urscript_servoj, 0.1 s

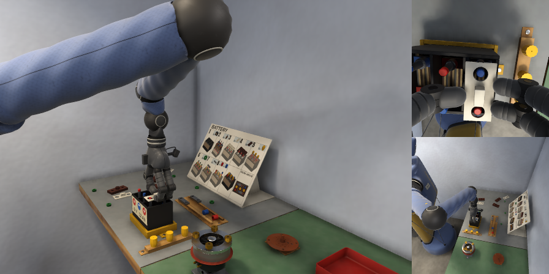R joints 125 52 -130 128 -69 10 -93, 592 -315 125, -1 0 -100, -28 -96 0, 29, tips 0 -28 158, 15 24 160, -15 24 160. Torso joints 683. Base. Camera -54 -1042 558, 76 61 -23, 63 -78 1
servoj([2.1832, 0.9016, -2.2669, 2.2392, -1.2036, 0.1760, -1.6231])
rq_move(206)
set_thumb([0.000, -0.028, 0.158])
set_index([0.015, 0.024, 0.160])
set_middle([-0.015, 0.024, 0.160])
set_torso([0.683])
set_base([0.000, 0.000, 0.0000])

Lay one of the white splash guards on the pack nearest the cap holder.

servoj([2.1419, 0.9105, -2.2425, 2.2376, -1.2133, 0.1496, -1.6250])
rq_move(231)
set_thumb([0.000, -0.025, 0.157])
set_index([0.015, 0.021, 0.159])
set_middle([-0.015, 0.021, 0.159])
set_base([0.000, 0.000, -0.0002])
